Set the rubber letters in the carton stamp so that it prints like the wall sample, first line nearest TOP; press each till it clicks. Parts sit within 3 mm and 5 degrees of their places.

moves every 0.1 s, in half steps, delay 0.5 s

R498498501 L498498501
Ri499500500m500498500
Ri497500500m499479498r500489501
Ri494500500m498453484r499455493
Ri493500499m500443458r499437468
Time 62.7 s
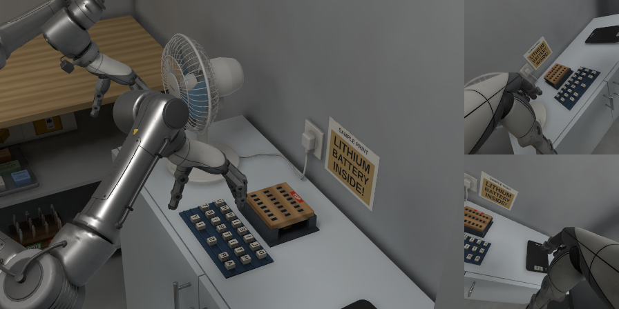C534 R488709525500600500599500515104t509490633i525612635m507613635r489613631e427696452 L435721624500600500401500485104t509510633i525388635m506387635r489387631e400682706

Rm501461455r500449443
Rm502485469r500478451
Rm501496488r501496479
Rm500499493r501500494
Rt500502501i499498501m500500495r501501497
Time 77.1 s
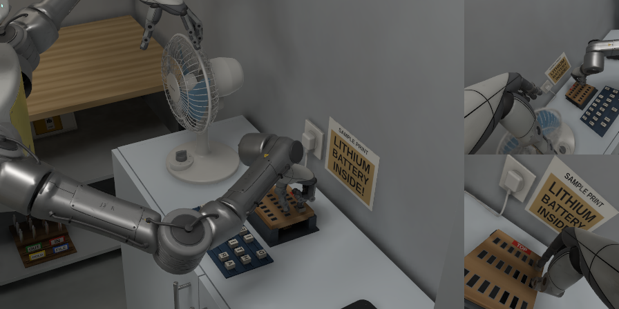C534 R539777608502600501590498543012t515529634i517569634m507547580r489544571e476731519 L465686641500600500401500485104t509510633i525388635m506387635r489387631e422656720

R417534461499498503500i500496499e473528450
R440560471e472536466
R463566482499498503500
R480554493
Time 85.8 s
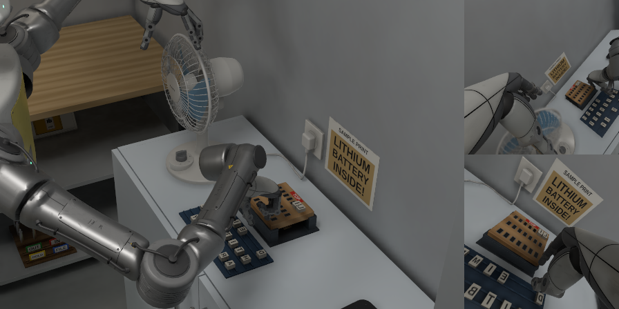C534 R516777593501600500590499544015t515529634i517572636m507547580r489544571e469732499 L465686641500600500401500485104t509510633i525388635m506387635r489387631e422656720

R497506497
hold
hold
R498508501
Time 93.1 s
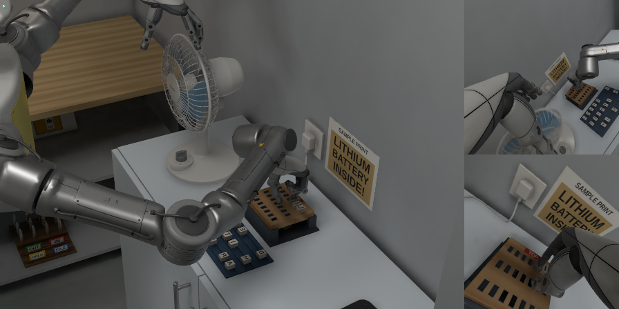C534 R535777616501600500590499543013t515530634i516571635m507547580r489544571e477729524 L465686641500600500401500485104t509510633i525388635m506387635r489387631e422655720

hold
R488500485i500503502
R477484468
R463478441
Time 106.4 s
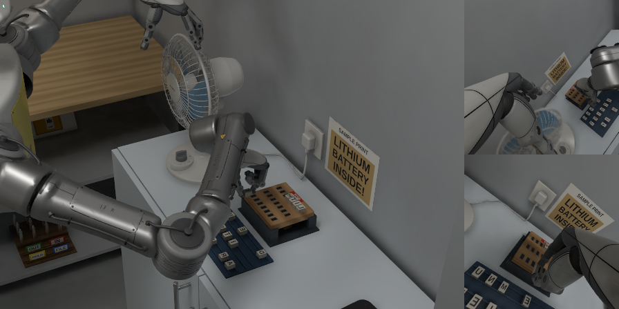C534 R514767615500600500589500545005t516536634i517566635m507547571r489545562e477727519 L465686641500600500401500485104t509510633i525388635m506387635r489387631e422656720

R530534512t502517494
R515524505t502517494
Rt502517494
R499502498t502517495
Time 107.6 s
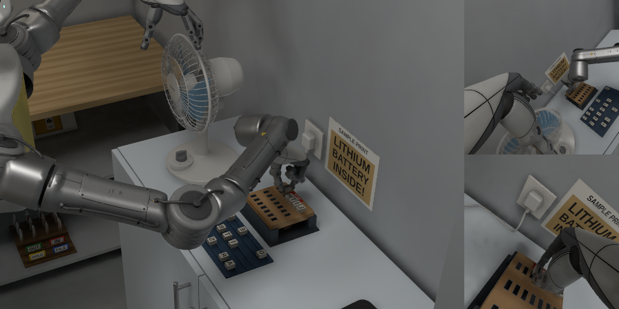C534 R536776626500600500589500545006t516535634i517565635m507548568r489547560e478728534 L465686642500600500401500485104t509510633i525388635m506387635r489387631e422656720

Rt502518494
Rt502518494
R499502498t502518494
Rt502518494
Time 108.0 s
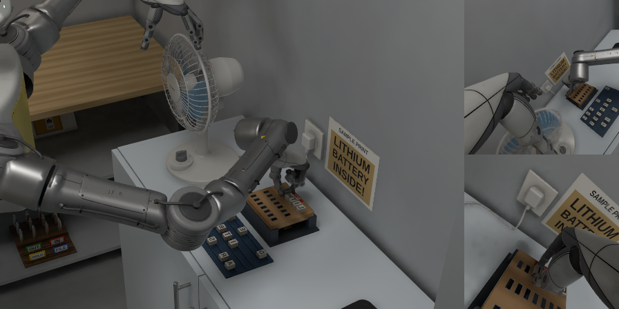C534 R536779626500600500590500544006t516535634i517566635m507548568r489547560e477729534 L465686642500600500401500485104t509510633i525388635m506387635r489387631e422656720

Rt502518494
Rt501509498i501492498
Rt500499500i500499500
Ri500501500
hold
Rt500500499i500501500
Rt500499500i500502500
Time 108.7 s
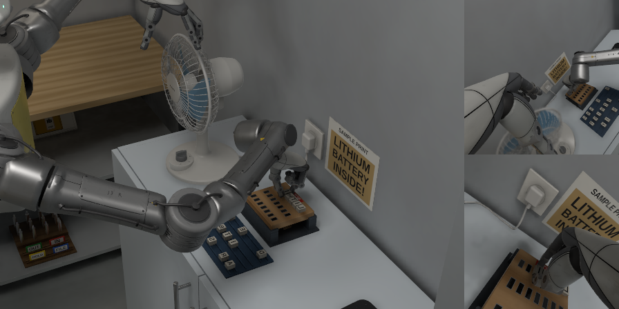C534 R536780626500600501590499543006t516535634i517565635m507548568r489547560e477730534 L465686642500600500401500485104t509510633i525388635m506387635r489387631e422656720

Rt499495500i499506500m500500501
Ri499507500m500499505r500498505
Rt499495500i499507500
Rt499496500i499505500m500497505r500499506
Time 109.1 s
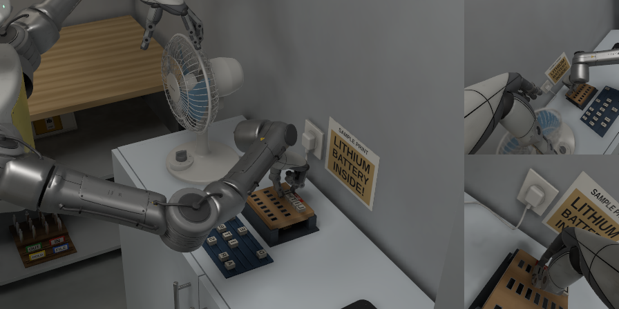C534 R536780626500600501590499543008t516533634i517566636m507548568r489547560e477730534 L465686642500600500401500485104t509510633i525388635m506387635r489387631e422656720

R497494497m499500506r500499506
R497484497t500499500i500502500m499501507r500498506
R492476495t500508499i501493499m499501503r500499502
R484480491t501515497i502485497m500501498r500500497e500500494
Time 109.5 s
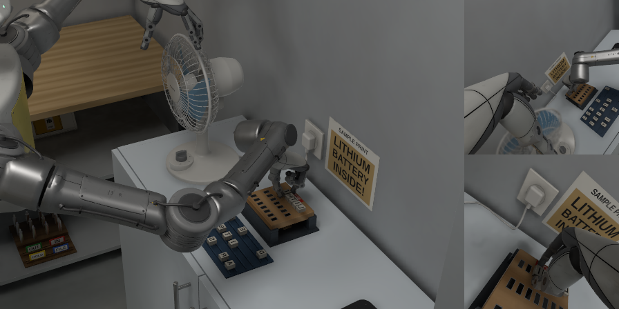C534 R536780626500600501590499543012t515531634i517570635m507548570r489546562e477730534 L465686642500600500401500485104t509510633i525388635m506387635r489387631e422656720

R477488490t500499501i500500501m500500501r500500501e498504490
R474496488t499497501i499503501r500500502e498506490
R480504493t499492502i499506502e498508494
R490510497e497510503
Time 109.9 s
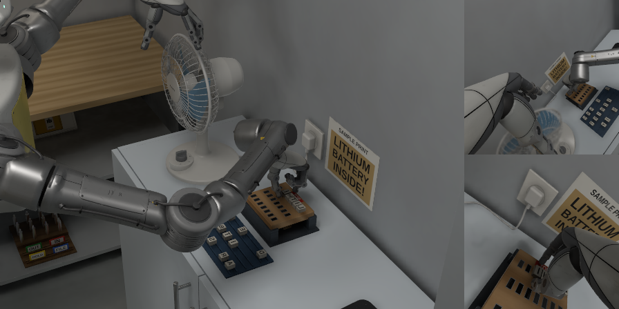C534 R536778626500600500590499543017t515528634i516575635m507547579r489543571e478728533 L465686642500600500401500485104t509510633i525388635m506387635r489387631e422656720

R497514499498500501500i500501500
R497522499
R497524497
hold
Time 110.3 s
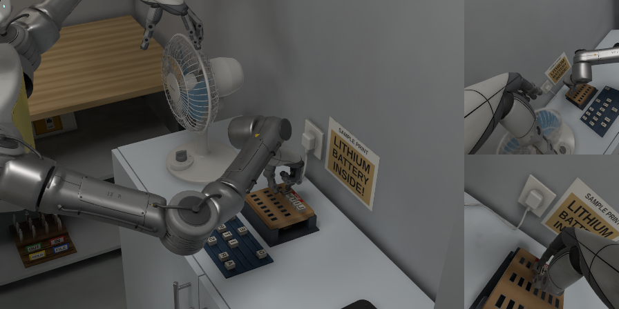C534 R532776624501600501590499543010t516532634i517571635m507547579r489543571e477729531 L465686642500600500401500485104t509510633i525388635m506387635r489387631e422656720

Ri499502501
hold
hold
R486502497i500503502
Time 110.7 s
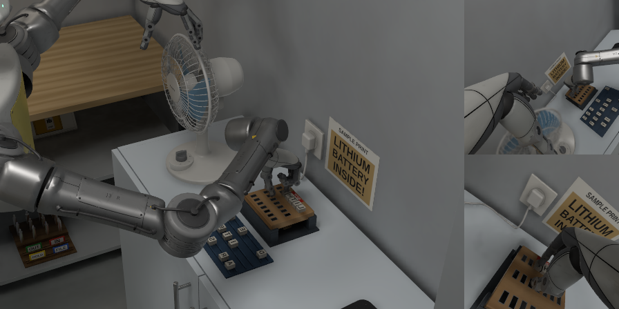C534 R532777624502600501590498543014t515529634i516571635m507547580r489544571e477730530 L465686641500600500401500485104t509510633i525388635m506387635r489387631e422656720

R470486501i500504502
R445478508
R422476514i500499500e497506499
R409488515500498500500i500498499
R408504516i500498499
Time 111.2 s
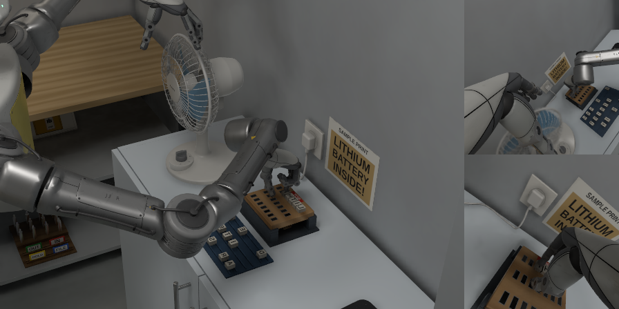C534 R532777624502600501590498543014t515529635i516571635m507547580r489544571e477730530 L465686641500600500401500485104t509510633i525388635m506387635r489387631e422656720

R412518516499498503500
R418528516
R427540515e486536514
R440544510e483540511
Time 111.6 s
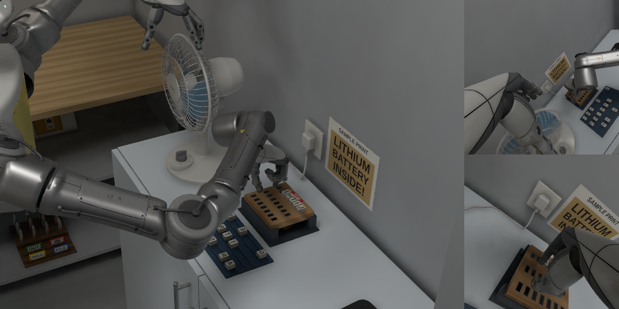C534 R521774626501600500590499543015t515529635i516574637m507547580r489544571e477730529 L465686642499600500401499485104t509510633i525388635m506387635r489387631e422656720

R461542504500498500500
R481534501
R491520499
hold
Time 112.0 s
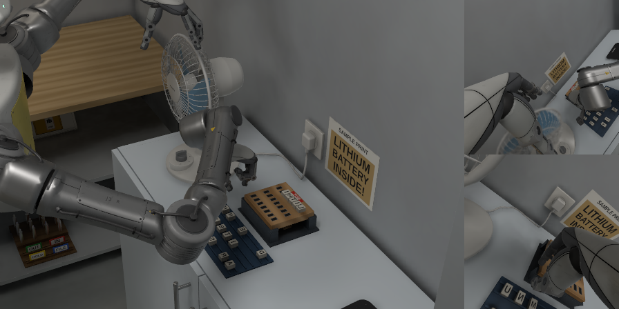C534 R502777629501600500590499544015t515529635i517572636m507547580r489544571e475734530 L465686642500600500401500485104t509510633i525388635m506387635r489387631e422656720

R499498498
hold
hold
hold
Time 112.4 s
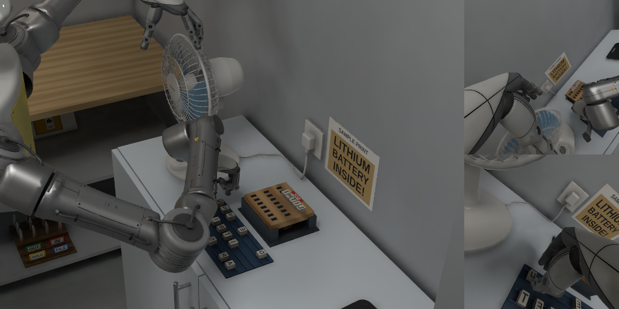C534 R494786631501600500589499545015t515529635i517572636m507547580r489544571e473741531 L465686642500600500401500485104t509510633i525388635m506387635r489387631e422656720

R499508498
R499518498
R499518498
R497512499500500500500
R497506499
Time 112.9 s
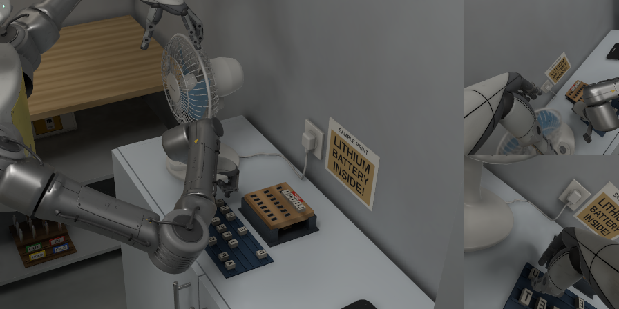C534 R494787631500600500589499545015t515529635i517572636m507547580r489544571e472741531 L465686642500600500401500485104t509510633i525388635m506387635r489387631e422656720

hold
hold
Rt501503500i500498500
Rt501506500i500495500
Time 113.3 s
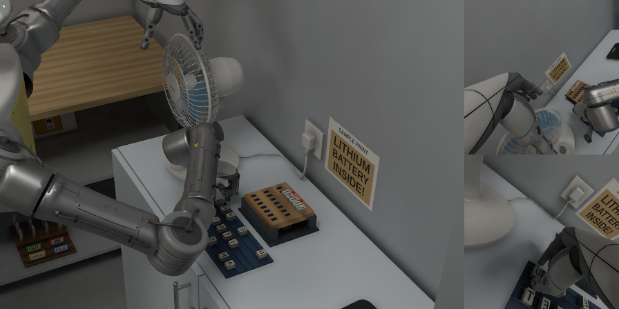C534 R494791631500600500589500545015t515529635i517572636m507547580r489544571e472742531 L465686642500600500401500485104t509510633i525388635m506387635r489387631e422656720

Ri500495500
Rt501505500i500494500
Rt500500499i500494500
Rt500504499i500496499
Rt501511497i501491497m500500498r500500498
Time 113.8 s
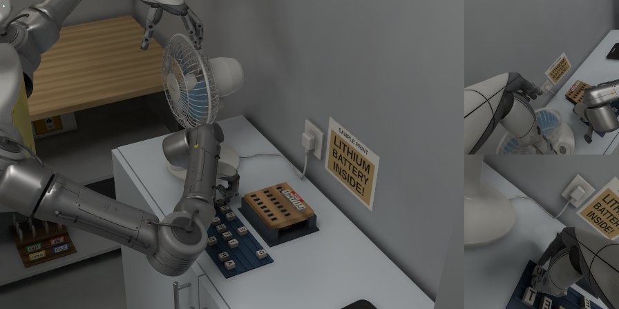C534 R494791631500600500589500545012t515531635i517571636m507547580r489544571e472743531 L465686642500600500401500485104t509510633i525388635m506387635r489387631e422656720

Rt502518495i503486495m500500496r500500497
R499494496t502519494i503484494r500500497
R501474497t502519494i503483494m500500497r500500497
R510452498t502518494m500500497r500500497e510480503
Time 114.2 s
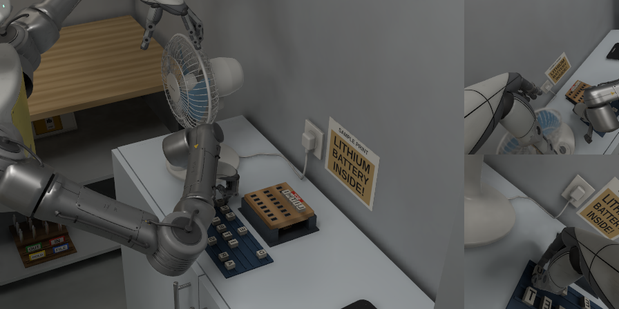C534 R494791631500600500589500545008t516533635i516566636m507547580r489544571e472743531 L465686642500600500401500485104t509510633i525388635m506387635r489387631e422656720

R533436498t502518494m500500497r500500497e515470505
R556434496t502518494m500500497r500500497
R573444496t502518494m500500497r500501497
R583458494t502518495m500500497r500501497
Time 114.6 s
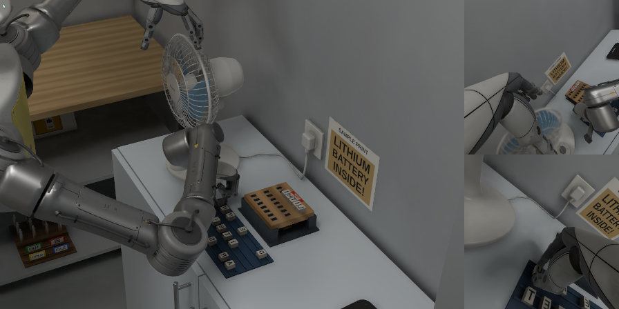C534 R494789631500600500589500545005t516535634i518565636m507547576r489544568e472741531 L465686642500600500401500485104t509510633i525388635m506387635r489387631e422656720

R592472495t502518495m500500497e510474509
R594484494t502518494m500501497r500501498e506484515
R588496495t502518494e505486519
R580506496t502518494r500501499e502494523
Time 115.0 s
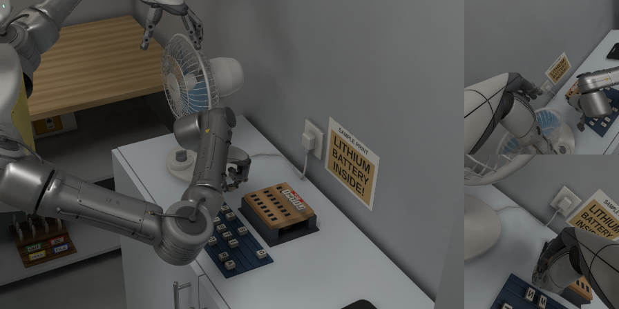C534 R505777631500600500589500545005t516535634i518565636m507547572r489544563e476733532 L465686642500600500401500485104t509510633i525388635m506387635r489387631e422656720

R558514495t502518494m500501499r500501499
R537516495t502518494
R516510498t502518494
Rt502518494
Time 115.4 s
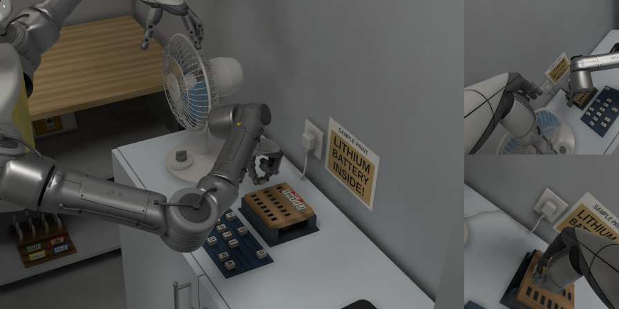C534 R525773630499600499589501545005t516535634i518565636m507548568r489546561e478728535 L465686642500600500401500485104t509510633i525388635m506387635r489387631e422655720

hold
R497500497
hold
hold
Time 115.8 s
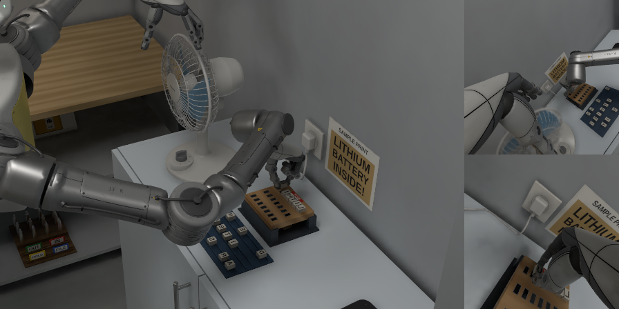C534 R535776630500600500589500545006t516535634i518565636m507549568r489546560e478728537 L465686642500600500401500485104t509510633i525388635m506387635r489387631e422655720

R499506496500504500500
R499514496500506500500
R497514499
R497510499500502500500
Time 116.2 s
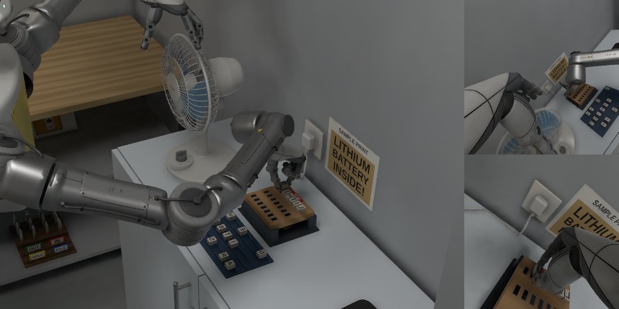C534 R534776630500600500589500545006t516535634i518565636m507549568r489546560e478728537 L465686642500600500401500485104t509510633i525388635m506387635r489387631e422655720

R499506496
R499506496
hold
hold
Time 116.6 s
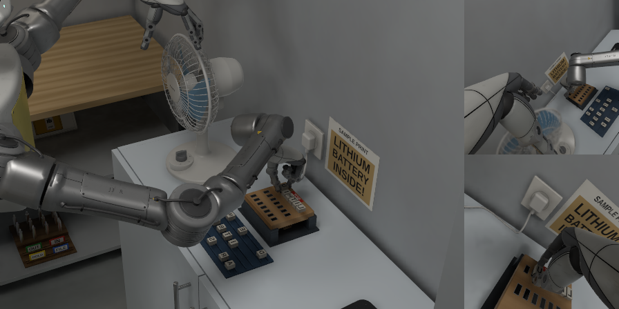C534 R535779630500600500590500543006t516535634i518565636m507549568r489546560e477729538 L465686642500600500401500485104t509510633i525388635m506387635r489387631e422656720

Rt502509497i501491497
Rt500499500i500499500
Ri500501500
hold
Rt500500499i500502500
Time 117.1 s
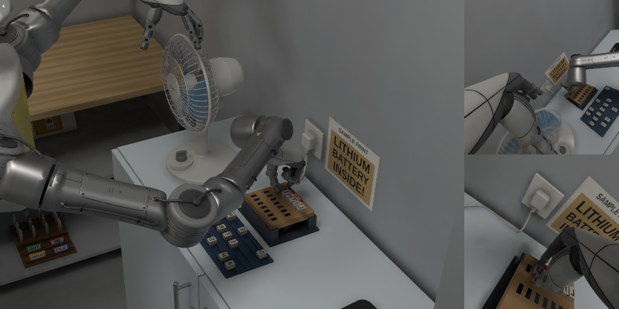C534 R534780630500600500591500542006t516535634i518565636m507549568r489546560e477730538 L465686642500600500401500485104t509510633i525388635m506387635r489387631e422656720

Rt500499500
Rt499495500i499506500m500500501r500500501
Rt499495500i499508500m500501504r500498505
Rt499495500i498508500m500498507r500497507
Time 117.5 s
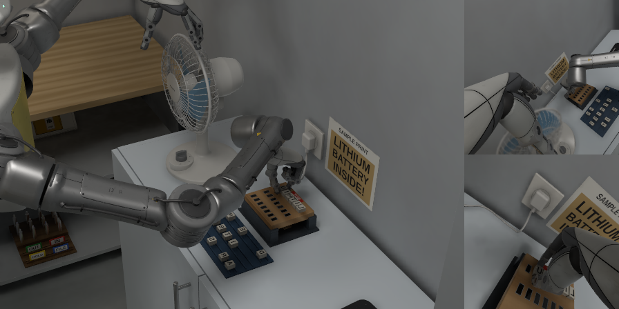C534 R535780630500600500591500542008t516533635i518566636m507549568r489546560e477730538 L465686642500600500401500485104t509510633i525388635m506387635r489387631e422656720

Rt499496500m500498508r500497507
R499496496i499504500m500499506r500499506
R499484496t500503500i500499500m500500505r500500504
R492476497t501511498i501490498m500500501r500501500
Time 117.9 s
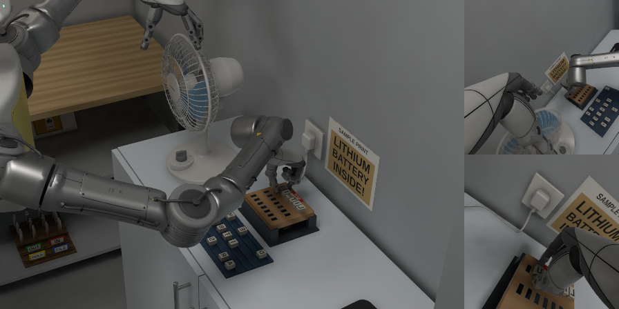C534 R535780630500600500591500542011t515531634i517569635m507549568r489546561e477730538 L465686642500600500401500485104t509510633i525388635m506387635r489387631e422656720

R482478492t501517496i502484496m500500497r500500497
R477488490t500497501i500502501m500500502r500500501
R474496488i499507502m500500502
R479504491
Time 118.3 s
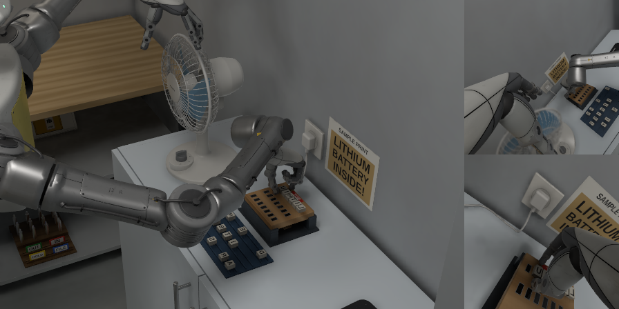C534 R535779629500600500591500542017t515528634i516575635m507547578r489543570e477729538 L465686642500600500401500485104t509510633i525388635m506387635r489387631e422656720

R490512495m499500501
R496516500t500499500
R497520499
R497524499i500500501
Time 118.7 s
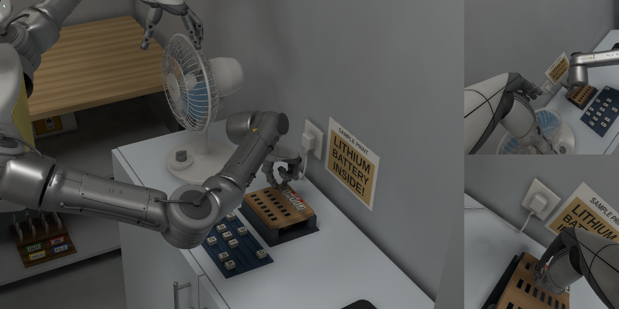C534 R531776628500600500591500542006t516535633i517568634m507547578r489543570e478728535 L465686642500600500401500485104t509510633i525388635m506387635r489387631e422655720

hold
hold
Ri500502501
R497522497498500505500
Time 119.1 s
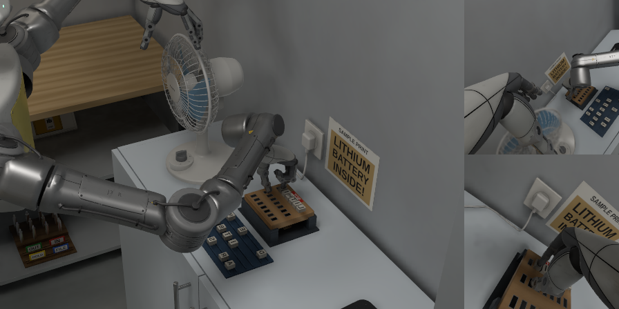C534 R529777628501600501591499542014t515529634i516572635m506547580r489543571e477729533 L465686641500600500401500485104t509510633i525388635m506387635r489387631e422655720

hold
Ri500503502
R489510493e496510501
R477488490e499502492
R454474481497498503500e502496476
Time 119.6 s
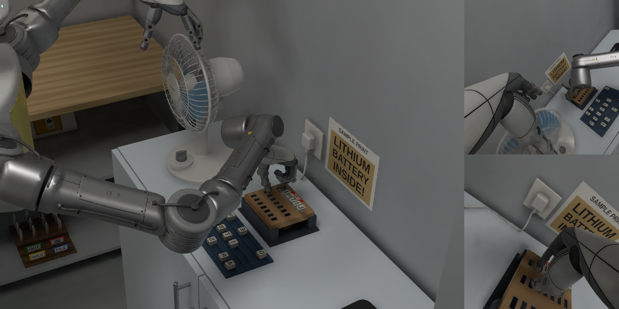C534 R530777628502600501591498542013t515529634i516571635m506547580r489543571e477730533 L465686641500600500401500485104t509510633i525388635m506387635r489387631e422656720

R427462472i500498499e500494460
R407474463499498503500i500498499e495502453
R402502460499498503500e489516453
R414534466499496503500e483532461
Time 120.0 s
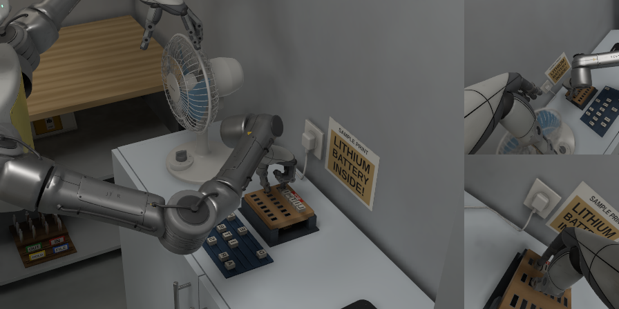C534 R528776627501600501591499542016t515529634i516575637m506547580r489543571e477730532 L465686642500600500401500485104t509510633i525388635m506387635r489387631e422656720

R438560477e479542474
R463566486e479540484
R480554493
R490534497500498500500
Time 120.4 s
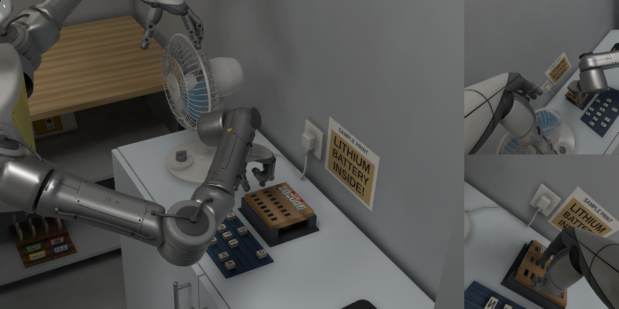C534 R513772621501600501590499543015t515529634i517573636m506547580r489543571e477730525 L465686642500600500401500485104t509510633i525388635m506387635r489387631e422655720

R495514498
hold
hold
hold
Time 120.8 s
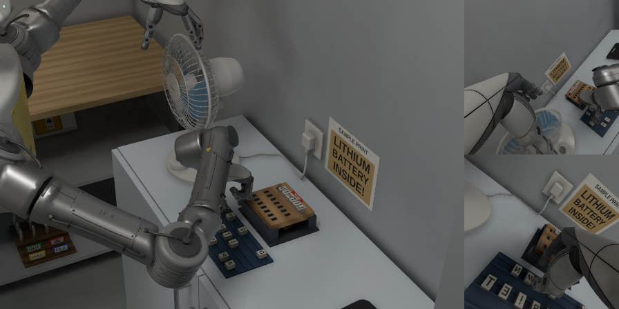C534 R501784617500600500589500545015t515529634i517572636m506547580r489543571e472738518 L465686641500600500401500485104t509510633i525388635m506387635r489387631e422656720

R500508500
R500518500500502500500
R497520499
R497514499
R499508498
